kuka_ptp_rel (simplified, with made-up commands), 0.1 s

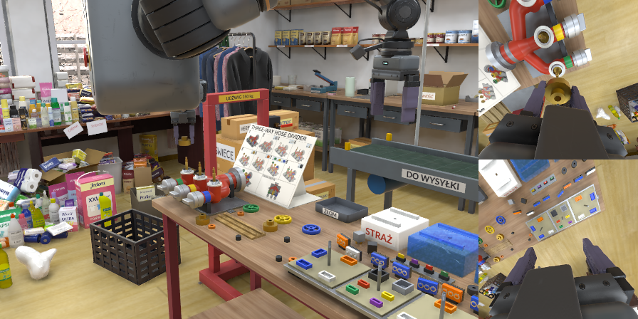R joints 115 15 -113 86 -76 26 160, 529 -78 453, 0 0 -100, 0 -100 0, 94. L joints 26 44 47 44 63 -97 132, 255 809 238, 0 0 -100, -97 25 0, 49. Torso joints 657. Base. Camera -109 -877 606, 32 91 -25, 94 -34 -2

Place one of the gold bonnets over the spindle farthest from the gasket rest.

L: PTP_REL {A1 0.90, A2 -0.57, A3 1.71, A4 -1.27, A5 -1.33, A6 2.63, A7 0.41}
L: GRIP(38.6)
